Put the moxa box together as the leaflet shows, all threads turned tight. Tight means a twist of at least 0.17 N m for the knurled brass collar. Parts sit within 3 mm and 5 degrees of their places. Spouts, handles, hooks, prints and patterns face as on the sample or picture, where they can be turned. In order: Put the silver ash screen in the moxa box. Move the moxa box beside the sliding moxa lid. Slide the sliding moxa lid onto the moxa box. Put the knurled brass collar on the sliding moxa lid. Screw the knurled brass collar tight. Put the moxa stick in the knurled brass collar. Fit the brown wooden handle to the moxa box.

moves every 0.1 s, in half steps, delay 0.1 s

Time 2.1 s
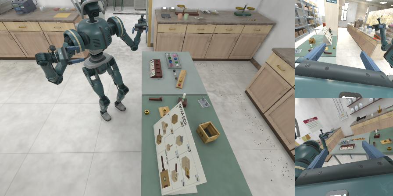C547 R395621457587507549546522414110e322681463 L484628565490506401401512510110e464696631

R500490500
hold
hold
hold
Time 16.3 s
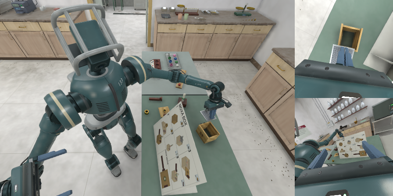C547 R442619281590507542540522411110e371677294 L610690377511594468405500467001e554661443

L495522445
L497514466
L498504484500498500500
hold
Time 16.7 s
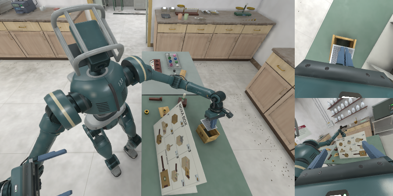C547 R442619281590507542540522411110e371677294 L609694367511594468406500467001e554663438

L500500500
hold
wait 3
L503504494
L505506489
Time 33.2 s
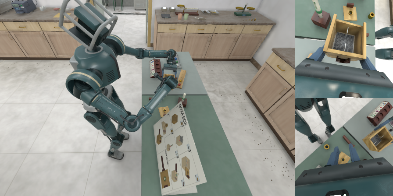C547 R520674425472583549548468581031e484657349 L548694481491580441401496510093e486668541

R543564508479470485500 L488508466492524503500
R542566502480470486500 L487510465492524503500
R542566496480470486500 L488510466490524502500
R541566489480470486500 L487508465490524502500
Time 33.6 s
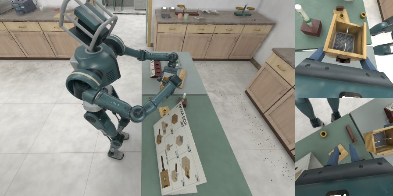C547 R529687426472591530526478594031e490652359 L546696474479576439404495527093e489670535

R538564481481470485500 L487508468490522502500
R538562470483468486500 L487508468490520502500
R536560460481468488500 L490506470489518500500
R532556450483468489500 L491504478490516502500
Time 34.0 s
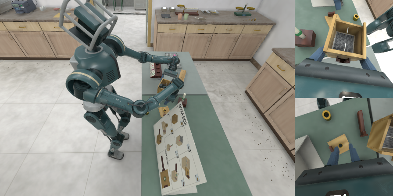C547 R537701421476596511502489599031e492650367 L543698467468572438410497542093e492672530

R526548447486472489500 L494504486493512502500
R518534456490480493500 L496502487496508501500
R509520470493486496500 L496502487496506501500
R504510484 L496500493497504500500
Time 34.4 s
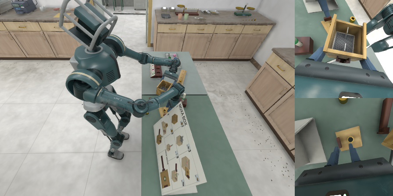C547 R542709411480598498484499599031e492651368 L542699463463569438413498550093e494672526

L499500499
R499500499
hold
hold
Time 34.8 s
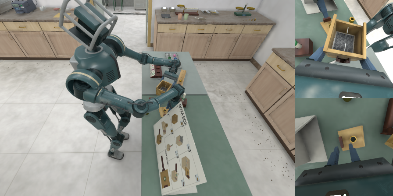C547 R542710410481598496482500598031e492651368 L542699463462568437414499551093e494673526

hold
R499508496
R494520492
R493532487500498500500
R490540487
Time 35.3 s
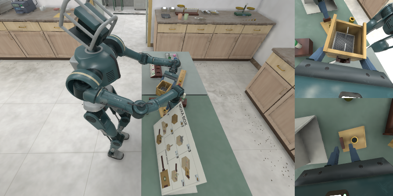C547 R542713409481598496482500598031e492652367 L542699463462568437414499551093e494673526

R491540492
R491538495
R494530497
R496526499
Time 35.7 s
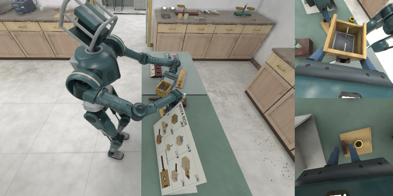C547 R540721407481598496481500598031e490655365 L542699463462568437414499551093e494673526

R497514500
hold
R500502500500500500477
hold
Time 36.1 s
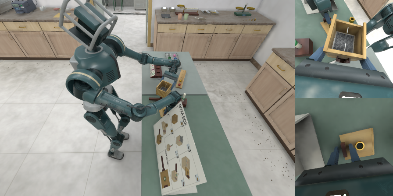C547 R540723407481598496481500598031e490657366 L542699463462568437414499551093e494673526

hold
hold
hold
R499502499500500500496
R499502499500500500496
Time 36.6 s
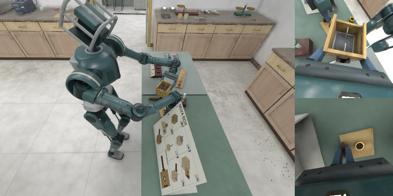C547 R540723407481598497481500598011e490657366 L542699463462568437414499551093e494673526

hold
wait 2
R497492503497502500500
R493482507494504500500
R483460514490508499500
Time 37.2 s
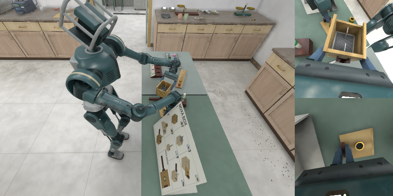C547 R539723407481598496482501598010e490657365 L542699463462568437414499551093e494673526

R472442517486514497500
R455430509484522496500e501486476
R442428497484528496500e498480462
R435440481489530497500e492468442 L498498490
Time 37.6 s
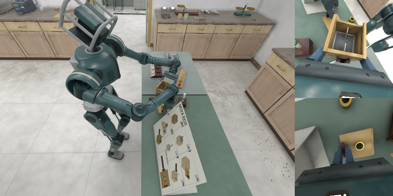C547 R534712410483598489492510599010e490653363 L542699463462568437414499551093e494673526

R433452469494532497500e486456428 L497500480
R434466459500534497500e474470420 L492502462500502500500
R441476454504536499500 L489502445499504501500
R450486451507534498500 L487504432
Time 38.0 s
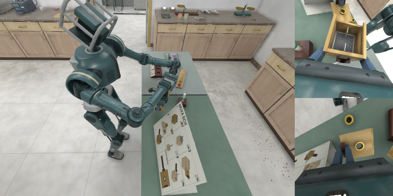C547 R520702404484598487515515598010e487647349 L541699459462568438414499551093e495673524

R458494451510534498500 L489504428499504499500e508512455
R467500454513532498500 L486504425
R472504457514532500500 L486504425500502500500
R481508462513528501500 L486510428500502500500
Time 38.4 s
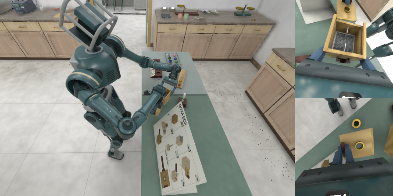C547 R511700394484599498538508592010e477647333 L538700444460568438416499554093e496676515

R488508469511524500500 L490516435500504500500
R494506477508518500500 L493528449
R497504486506510500500 L495538465
R500500494503504500500 L497544480
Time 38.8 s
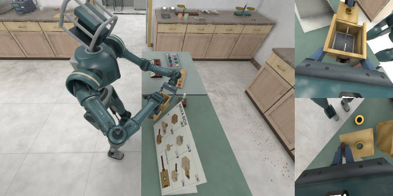C547 R508701388484598509554501584010e468649325 L536704430459568440417499555093e498677506

R500500500 L498544487
L501536493
L501526496
L500516500
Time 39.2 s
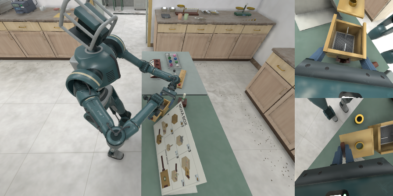C547 R508702387484598511556500583010e467649324 L536713427459568440417499555093e497679503

L499512501
L500506500
hold
hold
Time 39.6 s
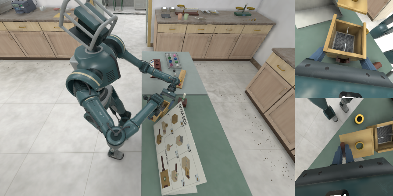C547 R508702387484598511556500583010e467649324 L536716427459568439417499555093e497679502

hold
R501506501
R503512506
R504516510
R504514513
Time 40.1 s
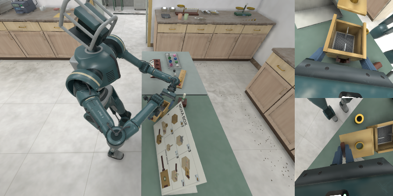C547 R508703387484598511556500583010e468649324 L536716427459568440417499555093e497679502

R507510513
R509506514
R509504511
R506504508
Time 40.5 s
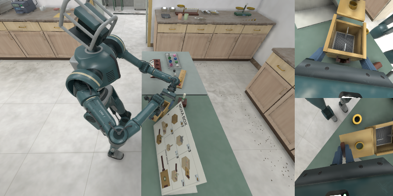C547 R510705390484598511556500583010e470651327 L536716427459568440417499555093e497679502

R503506506
R503506506
R506502508 L499498499499500501500
R506500508
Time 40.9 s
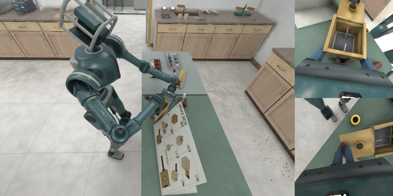C547 R510706392484598511556500583010e471651328 L536716427459568440417499555093e497679502

R504498507 L500500500
hold
hold
hold
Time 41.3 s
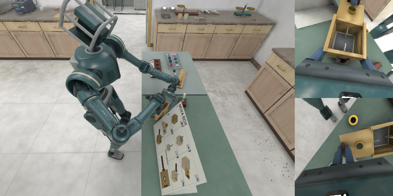C547 R511706393484598511556500583010e472651329 L536716427459568439417499555093e497679502

R507500510
R515500522500498500500
R525500538
R529500548
R532500550
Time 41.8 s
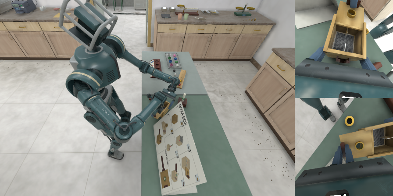C547 R514706397484598510555500583010e475652333 L536716427459568439417499556093e497679502

R532500550
R531500546
R525500541
R518500531
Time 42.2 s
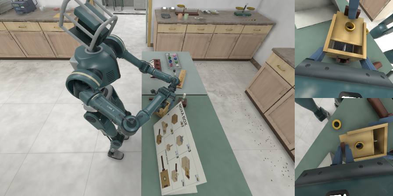C547 R521706407484598510555500583010e482652343 L536716427459568439417499556093e497679502

R512500520
R506500511
hold
hold
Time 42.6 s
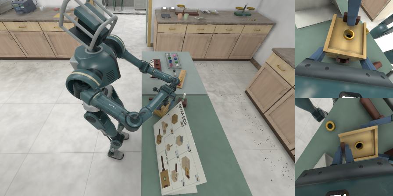C547 R524706411484598510555500583010e485652348 L536716427459568439417499555093e497679502

hold
R500500503503500500521
hold
hold
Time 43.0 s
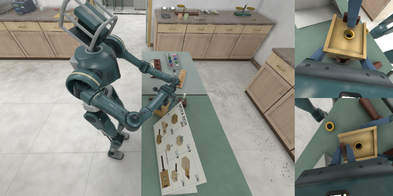C547 R524706412484598511555500583021e485652348 L536716427459568439417499555093e497679502

R499500499
hold
hold
R501494499
R503484497
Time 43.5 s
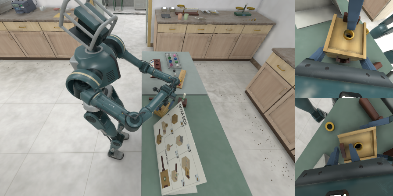C547 R524706412484598511555499583031e485652347 L536716427459568439417499555093e497679502

R503468497499498499500 L500500500500500500512
R501448496499496499500
R491436497499490496521
R475436500498480493500 L499498501
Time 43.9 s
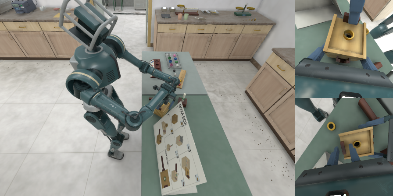C547 R524700411485598510554499584031e486649347 L536716427459568439417499555102e497679502

R459448505498472490500 L499498501499500501500
R453466505497468489500 L500498500496500501500
R452494507497466489500 L500498500492500506500
R452528507496466490500 L500496500487500510500
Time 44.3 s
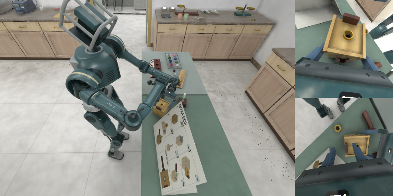C547 R517689412490599507538497592052e485644344 L536716427458567438417499555105e497679502

R453558508497468492500 L500494500482500513500
R455578506497470492500 L500492500476500516500
R461584506497474492500 L499492499476500516500
R468580505496478493500 L499494499478500515500
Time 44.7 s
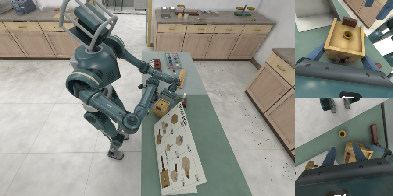C547 R508699413496600503515498599052e483649342 L536715427453555431417499555105e496680501

R476562505497482494500 L500494500483500512500
R483542503497488497500 L501496501489500509500
R490522502499494499500
hold
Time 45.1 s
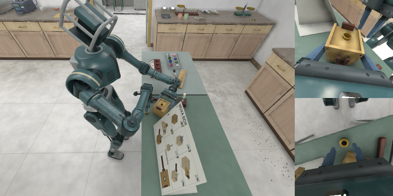C547 R502712414500600500502500600052e481654342 L536713427449541424417499555105e496680499

hold
L500500500500500500500
L500500500500500500484
hold
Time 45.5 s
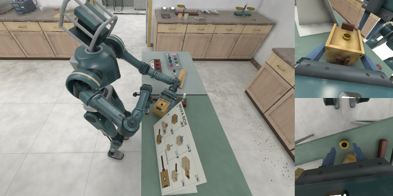C547 R502714414500600500501500600052e481655342 L536713427449541424417499555105e496680498

hold
hold
hold
L500502500500500500493
L500502500500500500504
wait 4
R503508500
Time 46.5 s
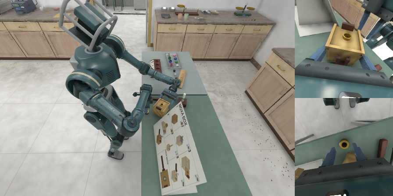C547 R502713414500600500501500600052e481655342 L536713427449541424417499555093e496680498

R503518500
R503526500
R504532501
R503534500
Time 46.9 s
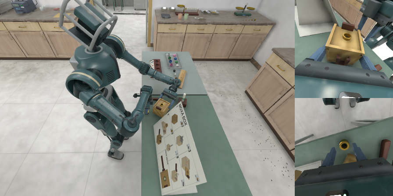C547 R502717414500600500501500600052e480656342 L536713427449541424417499555093e496680498

R500534500
R501528499
R500520500
R500512500
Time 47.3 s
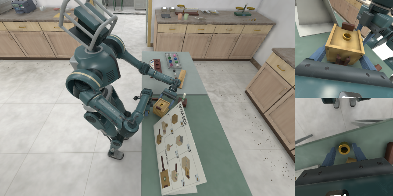C547 R502724414500600500501500600052e479659343 L536713427449541424417499555093e496680498

hold
hold
R501498501500500500478
hold
hold
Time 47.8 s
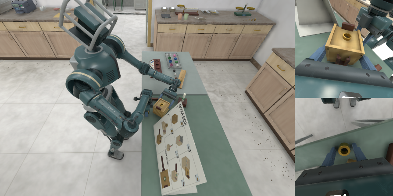C547 R502725414500600500501500600052e479660343 L536713427449541424417499555093e496680498

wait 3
R500500500500500500496
hold
hold
R500488500
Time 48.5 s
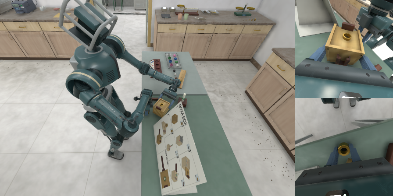C547 R503725414500600500501500600033e479660343 L536713427449541424417499555093e496680498

R500472500
R500450500
R500434503
R502418510503500500500
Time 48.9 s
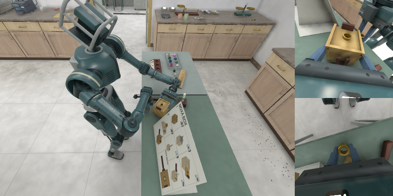C547 R502717414500600500501500600033e480657343 L536713427449541424417499555093e496680498

R502406518504500499500
R503398525504500496500
R510396527504498496500
R533414526503490497500
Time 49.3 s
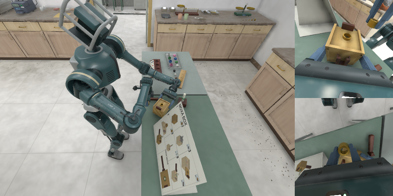C547 R503697418502600503501497600033e484649343 L536713427449541424417499555093e496680498

R561442523501482499500
R582488513499476501500
R591530501496472501500
R589554494496472501500
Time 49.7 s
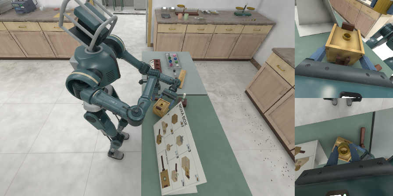C547 R516689422501600503488497599033e489642349 L536713427449541424417499555093e496680498

R576558493496476501500
R554546493497484500500
R534530494497490500500
R515514495
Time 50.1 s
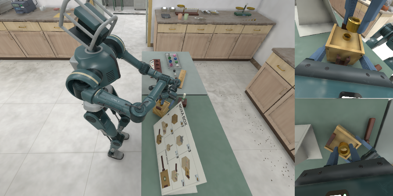C547 R530699421500600501473499596033e491644356 L536713427449541424417499555093e496680498

hold
hold
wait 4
R500504500
R501506499
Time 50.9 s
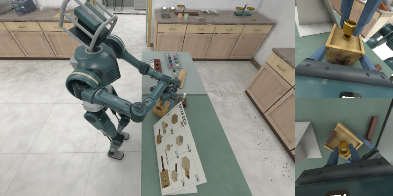C547 R531700420500600500472500596033e491644357 L536713427449541424417499555093e496680498

R501508499
R500510497
R499512499
R499514499
